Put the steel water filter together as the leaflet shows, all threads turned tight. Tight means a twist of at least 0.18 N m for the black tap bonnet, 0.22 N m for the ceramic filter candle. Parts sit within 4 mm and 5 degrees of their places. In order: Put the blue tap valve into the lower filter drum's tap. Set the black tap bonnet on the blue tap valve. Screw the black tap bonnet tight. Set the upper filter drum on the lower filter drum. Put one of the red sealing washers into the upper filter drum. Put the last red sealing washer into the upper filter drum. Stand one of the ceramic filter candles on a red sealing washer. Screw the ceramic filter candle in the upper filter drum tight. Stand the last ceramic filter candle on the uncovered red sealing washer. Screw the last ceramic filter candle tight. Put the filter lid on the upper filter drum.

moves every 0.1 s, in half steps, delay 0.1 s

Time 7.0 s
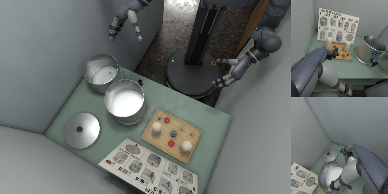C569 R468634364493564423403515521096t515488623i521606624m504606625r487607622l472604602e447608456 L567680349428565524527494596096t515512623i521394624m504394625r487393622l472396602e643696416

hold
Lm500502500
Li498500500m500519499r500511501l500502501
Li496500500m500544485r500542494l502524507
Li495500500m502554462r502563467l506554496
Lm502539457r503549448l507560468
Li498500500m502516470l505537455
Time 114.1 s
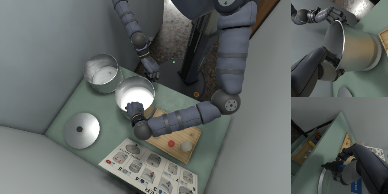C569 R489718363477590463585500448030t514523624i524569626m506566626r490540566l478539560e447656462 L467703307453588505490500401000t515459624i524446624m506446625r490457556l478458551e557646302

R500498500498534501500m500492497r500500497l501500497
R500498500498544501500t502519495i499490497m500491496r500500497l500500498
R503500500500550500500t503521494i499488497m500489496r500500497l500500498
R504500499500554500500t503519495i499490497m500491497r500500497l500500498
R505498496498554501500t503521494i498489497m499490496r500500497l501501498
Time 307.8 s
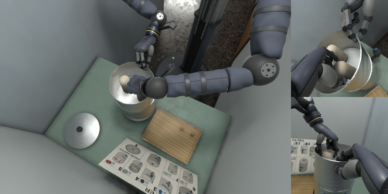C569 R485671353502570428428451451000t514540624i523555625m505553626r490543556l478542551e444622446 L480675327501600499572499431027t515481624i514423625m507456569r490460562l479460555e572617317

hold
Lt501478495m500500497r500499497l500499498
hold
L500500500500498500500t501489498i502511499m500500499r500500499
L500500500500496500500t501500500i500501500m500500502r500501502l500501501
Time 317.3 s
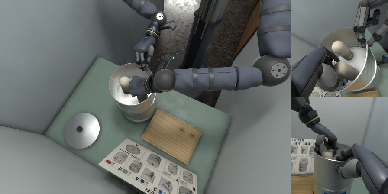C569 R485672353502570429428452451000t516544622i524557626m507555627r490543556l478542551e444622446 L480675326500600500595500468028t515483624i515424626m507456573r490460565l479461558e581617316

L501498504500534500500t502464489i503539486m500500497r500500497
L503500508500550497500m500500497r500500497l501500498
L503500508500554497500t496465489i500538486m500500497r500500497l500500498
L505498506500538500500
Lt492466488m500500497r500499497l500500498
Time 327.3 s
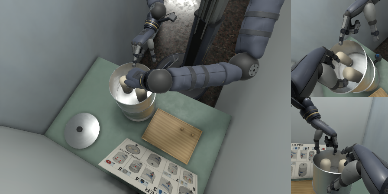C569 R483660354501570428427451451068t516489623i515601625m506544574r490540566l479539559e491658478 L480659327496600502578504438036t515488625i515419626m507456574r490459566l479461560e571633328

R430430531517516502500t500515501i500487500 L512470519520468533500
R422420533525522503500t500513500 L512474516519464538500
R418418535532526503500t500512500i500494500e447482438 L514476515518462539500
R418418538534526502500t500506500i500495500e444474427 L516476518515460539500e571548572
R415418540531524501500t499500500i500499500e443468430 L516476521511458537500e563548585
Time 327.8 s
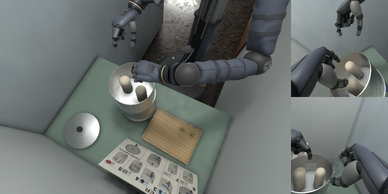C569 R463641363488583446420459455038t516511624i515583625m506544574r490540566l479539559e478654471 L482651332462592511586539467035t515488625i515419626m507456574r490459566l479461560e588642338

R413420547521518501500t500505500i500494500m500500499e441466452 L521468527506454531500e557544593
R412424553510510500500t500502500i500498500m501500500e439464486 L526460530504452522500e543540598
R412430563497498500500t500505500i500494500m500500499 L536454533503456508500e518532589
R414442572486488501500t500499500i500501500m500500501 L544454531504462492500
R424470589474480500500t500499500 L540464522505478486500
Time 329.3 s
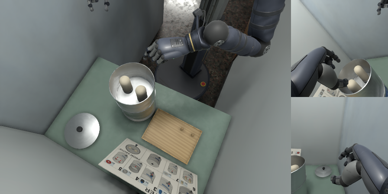C569 R437636407501570428427451451034t515513624i515580625m506544574r490540566l479540559e485637524 L495636341450586494586550511035t515488625i515419626m507456574r490459566l479461560e601654364

hold
R500500500
B503500507
B511500522
R500500497 B521501542
L497504492 B527501557
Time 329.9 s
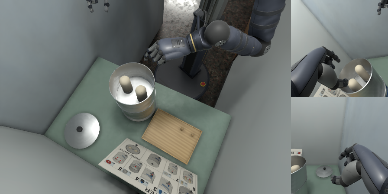C569 R437636404503569428429451450034t515513624i515580625m506544574r490540566l479540559e481636522 L497636339450586492585551512035t515488625i515419626m507456574r490459566l479461560e601654364

R495504486 B530502563
B529502560
B524501550
B515501531
B506501513
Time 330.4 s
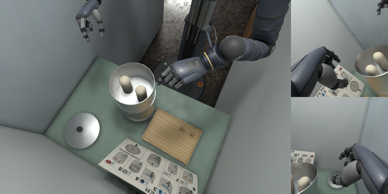C569 R436637367518570431440452436034t515513624i515580625m506544574r490540566l479540559e457637493 L508637316453587483581550530035t515488625i515419626m507456574r490459566l479461560e606654364

R501496512
hold
hold
L498502497
hold
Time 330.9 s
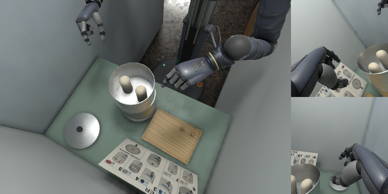C569 R437636365519570431442451435034t515513624i515580625m506544574r490540566l479540559e455636490 L510636316453586481580550531035t515488625i515419626m507456574r490459566l479461560e607654364

hold
hold
B500500500
R500502500 L500502500
R499510498e500510500 L499510498e500510500
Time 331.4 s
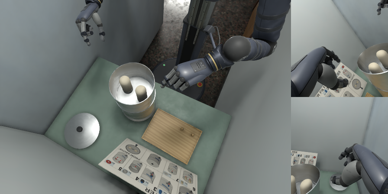C569 R437636365519570431442451435034t515513624i515580625m506544574r490540566l479540559e455636490 L510637316453586482581550531035t515488625i515419626m507456574r490459566l479461560e607654364

R499520498e500522500 L500522500e500522500
R500530500e500532500 L500530500e499532498
R501536502e500538500 L500536500e499538498
R501544502e501542502 L500544500e501542502
R500552500e501542502 L500552500e505542506
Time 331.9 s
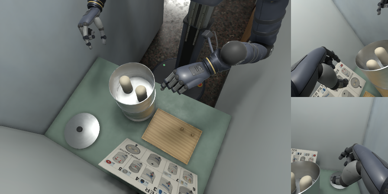C569 R437643365519570431442451435034t515513624i515580625m506544574r490540566l479540559e455643490 L510643315453586482581550531035t515488625i515419626m507456574r490459566l479461560e607660364

R500550500e501542502 L500550500e504542505
R500546500e501542502 L502546499e502542503
R500544500e502542499 L502542499e501542502
R500540500e500542500 L500538500e499540498
R500540500e500540500 L500540500e499542498
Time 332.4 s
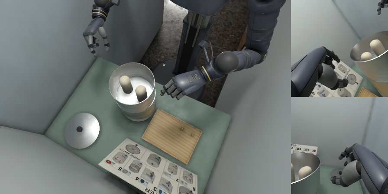C569 R437656365519570431442451435034t515513624i515580625m506544574r490540566l479540559e455654491 L510656315453586482580550531035t515488625i515419626m507456574r490459566l479461560e607672365

R500540500e500542500 L500542500e500542500
R500540500e500542500 L500542500e500542500
R500542500e500542500 L501542502e500542500
R500540500e498542501 L501540502e499542498
R500542500e500542500 L500540500e499542498
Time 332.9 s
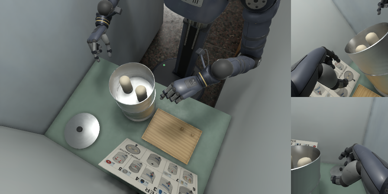C569 R437667365519570431442451435034t515513624i515580625m506544574r490540566l479540559e455666491 L510667315453586482581550531035t515488625i515419626m507456574r490459566l479461560e607683365

R500540500e500540500 L500540500e499540498
R500542500e500540500 L500542500e500540500
R503538500e500540500 L500540500e499540498
R503540500e500540500 L500540500e499540498
R500540500e500540500 L500540500e500540500
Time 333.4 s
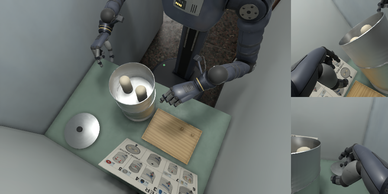C569 R437678365519570431442451435034t515513624i515580625m506544574r490540566l479540559e455677491 L510679315453586482581550531035t515488625i515419626m507456574r490459566l479461560e607694365

R498540501e500540500 L500540500e500540500
R500540500e500540500 L500540500e500540500
R500542500e500540500 L500540500e500540500
R500540500e499540498 L500538500e500540500
R500536500e499540498 L500538500e499540498
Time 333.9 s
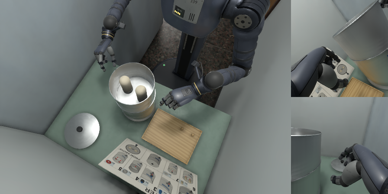C569 R437689365519570431442451435034t515513624i515580625m506544574r490540566l479540559e455688491 L510689315453586482581550531035t515488625i515419626m507456574r490459566l479461560e607705365

R500536500e499540498 L500538500e499540498
R500536500e497540500 L500536500e498540497
R500530500e496540498 L500528500e494540492
R500518500e496528498 L500518500e495528494
R500508500e497512500 L500508500e499512498
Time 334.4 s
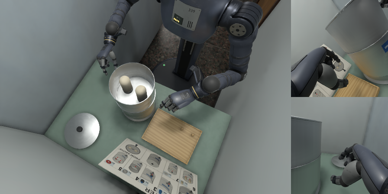C569 R437699365519570431442451435034t515513624i515580625m506544574r490540566l479540559e455698490 L510699315453586482581550531035t515488625i515419626m507456574r490459566l479461560e607716364

hold
hold
R495494481
R489484456500502500500
R479476430500506497500
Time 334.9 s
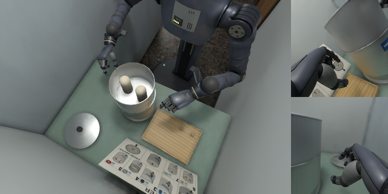C569 R437699363519570431442451435034t515513624i515580625m506544574r490540566l479540559e454701489 L510700316453586482581550531035t515488625i515419626m507456574r490459566l479461560e606718364

R474470411500510497500
R471462396504512499500
R466460390511508501500
R459464388525498509500
R454470391536486517500
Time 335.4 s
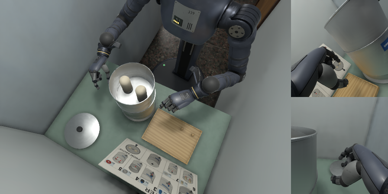C569 R430691339515572432437454438034t515513624i515580625m506544574r490540566l479540559e446709456 L510700315453586482581550531035t515488625i515419626m507456574r490459566l479461560e606718364

R451478404541478524500
R451486417539472528500
R452498428535468529500
R454510437530466530500
R455522449527466532500
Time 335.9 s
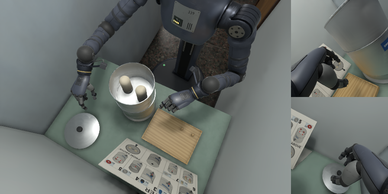C569 R417687315507593463461469413034t515513624i515580625m506544574r490540566l479540559e427689424 L510700315453586482581550531035t515488625i515419626m507456574r490459566l479461560e606718364

R457530457521464534500
R460540465517462535500
R464546470515462536500
R466550476511462537500
R469552479508460537500
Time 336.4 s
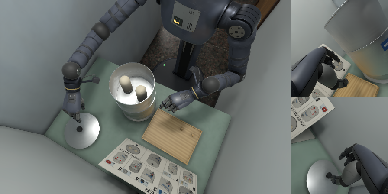C569 R405696304486597482501482402034t515513624i515580625m506544574r490540566l479540559e425677410 L510700315453586482581550531035t515488625i515419626m507456574r490459566l479461560e607718364

R471556482507460538500
R473560485502460539500
R475570487498462540500
R475576487497464538500
R477576487496470534500
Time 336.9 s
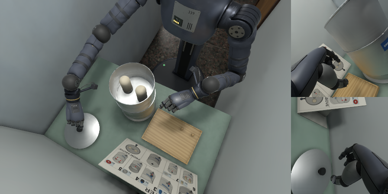C569 R397711299460588476540493409034t515513624i515580625m506544574r490540566l479540559e428677406 L510700315453586482581550531035t515488625i515419626m507456574r490459566l479461560e607718364

R479570489495478526500
R484556492498488514500
R490536493
R495516496498498501500
R500506500
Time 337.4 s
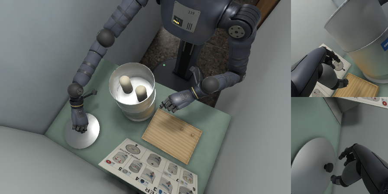C569 R391727295449579466556500417034t515513624i515580625m506544574r490540566l479540559e432680402 L510700315453586482581550531035t515488625i515419626m507456574r490459566l479461560e607718364

hold
hold
hold
hold
R495512496t500505500i500495500
R491524495
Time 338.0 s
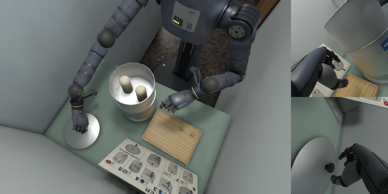C569 R391728295449579465556500417034t515513624i515580625m506544574r490540566l479540559e433680402 L510700315453586482581550531035t515488625i515419626m507456574r490459566l479461560e607718364

R490528493t500505500i500495500
R490526493t500504500i500495500
R494518495t500504500
R499512498t500504500i500496500
R498506501t500504500i500496500
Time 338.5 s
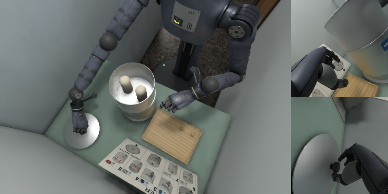C569 R389735294449579465556500417022t515521625i515572625m506544574r490540566l479540559e437678395 L510700315453586482581550531035t515488625i515419626m507456574r490459566l479461560e607718364

R498502501t500504500i500496500
R500500500t500505500i500496500
Rt499505500i499496500
Rt499500500i500498500
Rt501507498i501493498
Rt501514496i502487496m500500497r500500497l500500497
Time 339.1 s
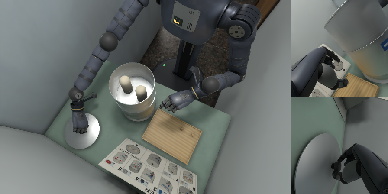C569 R389735294449579465556500417016t515524625i515568626m506544574r490540566l479540559e437677394 L510700315453586482581550531035t515488625i515419626m507456574r490459566l479461560e607718364

Rt502520494i502482494
Ri502483495m500500497r500500497
Ri503483495m500500497r500500497l501501498
Rm500500497r500500497l501501498
Rm500500497r500500497l501501498
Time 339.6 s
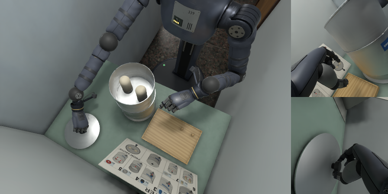C569 R389735294449579465556500417014t515527624i516567625m506544569r490540561l479540556e437677394 L510700315453586482581550531035t515488625i515419626m507456574r490459566l479461560e607718364

R500496500t501518495i502482495m500500497r500500497l500500498
R500478500
R500454500m500500497r500501498l500500498
R501428502500502500500
R506408501500504500500
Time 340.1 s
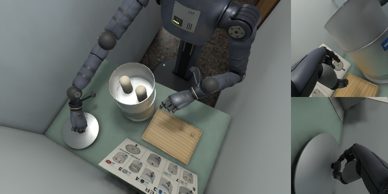C569 R389729294449579465556500417014t516526624i516567625m506544565r491540558l479541553e435678397 L510700315453586482581550531035t515488625i515419626m507456574r490459566l479461560e607718364

R513388500500504500500m500501498r499501499l500501499
R522378498500506500500
R530374500500508500500
R540376502500510500500r500501499
R548378506500510500500e480462503
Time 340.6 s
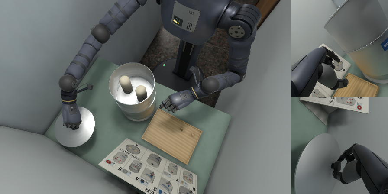C569 R394698294447579468551500414014t516526624i516567625m506545563r490542557l478542551e427672403 L510700315453586482581550531035t515488625i515419626m507456574r490459566l479461560e607718364

R556382507502510499500e484460499
R561388511502508499500e489462496
R568392513
R575396518499500498500
R581402523499496498500
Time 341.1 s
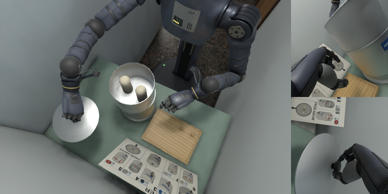C569 R410668297445579472546500411014t516526624i516567625m506545563r490542556l478542551e424662402 L510700315453586482581550531035t515488625i515419626m507456574r490459566l479461560e607718364

R584410531500488500500
R588414536500482500500
R593422542502478499500
R597428547502476499500
R599438553502472499500
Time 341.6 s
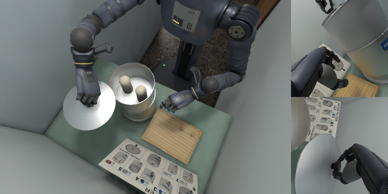C569 R434645306450579465558500418014t516526624i516567625m506545563r490542556l478542551e423654400 L510700315453586482581550531035t515488625i515419626m507456574r490459566l479461560e607718364

R601448559500470500500
R601464566500470500500
R601482571502472499500
R593510572502476499500
R581538566502480499500
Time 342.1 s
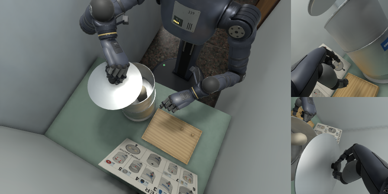C569 R461635323460578453576500435014t516526624i516567625m506545562r490542556l478542551e423651400 L510700315453586482581550531035t515488625i515419626m507456574r490459566l479461560e607718364

R554560547
R527570525502494499500
R509560508 L500500500
R501542502
R500520500
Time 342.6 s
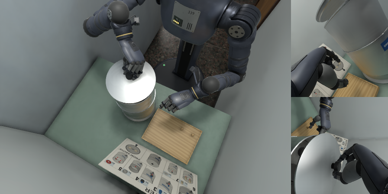C569 R471650332463579450581501441014t516526624i516567625m506545563r490542556l478542551e422662405 L510700315453586482581550531035t515488625i515419626m507456574r490459566l479461560e607718364

R503506500
hold
hold
R498508504498500497500
R498516507496500498500
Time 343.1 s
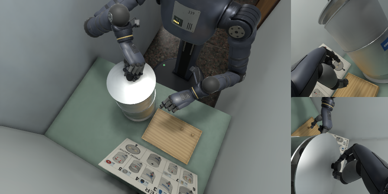C569 R471652332464579450581500441014t516526624i516567625m506545562r490542556l478542551e422663406 L510700315453586482581550531035t515488625i515419626m507456574r490459566l479461560e607718364

R499518506
R500516503497500500500
R500516500
R502514499
R500508500
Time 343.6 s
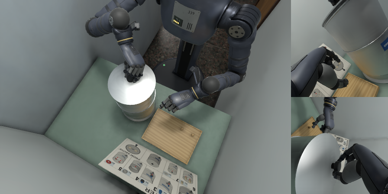C569 R471657333465578448581498441014t516526624i516567625m506545563r490542556l478542551e421668410 L510700315453586482581550531035t515488625i515419626m507456574r490459566l479461560e607718364

hold
R501500502
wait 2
Rt501513497i501486496r500501500
R500500500t500505499i500495499
Rt500499500i500501500r500499500
Rt500498500i501502500r500499500
Rt501497500i501503500
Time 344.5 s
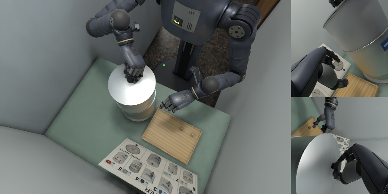C569 R471658333465578448581498441016t515525624i515568626m506545562r490542556l478542551e421669410 L510700315453586482581550531035t515488625i515419626m507456574r490459566l479461560e607718364

Rt500496500i500504500
Rt500490500i500510500m500499505r500500503l500499501
Rt500492500m500499506r500499504l500498505
Rm500500506r500499507l500499504
Rm500500506
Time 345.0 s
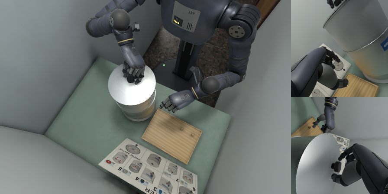C569 R471658333465578448581498441029t515516624i516578626m506544567r490541559l478540553e421669410 L510700315453586482581550531035t515488625i515419626m507456574r490459566l479461560e607718364

Ri499500500m500500505r500500504l500500502
Rm500500504
Rr500500502l500500502
hold
R501498502l501500501
R504484505l501499502
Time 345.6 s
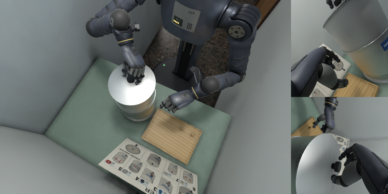C569 R471658333465578448581498441032t515514624i515579625m506544574r490541566l478540558e421669410 L510700315453586482581550531035t515488625i515419626m507456574r490459566l479461560e607718364

R506468508l500500501
R510452513l500499501
R511440517
R512440519
R511448514
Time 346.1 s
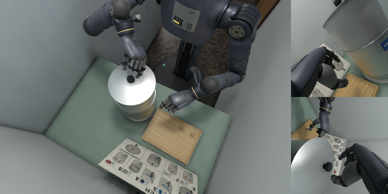C569 R473646336465578448581498442032t515514624i515579625m506544574r490541566l478539559e421662406 L510700315453586482581550531035t515488625i515419626m507456574r490459566l479461560e607718364

R509462511
R506474508
R501486504
hold
R500500500
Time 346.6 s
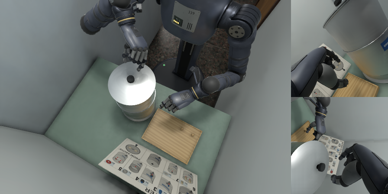C569 R474639338465578448581498441032t515514624i515579625m506544574r490541566l478539560e421655403 L510700315453586482581550531035t515488625i515419626m507456574r490459566l479461560e607718364

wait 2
Rt500497501i501504501m500499505
Rt500489501i503513501m499504522
Rt500480500i506520500m498528543
Rt500478498i506517499m498552543
Ri506513497m499551525
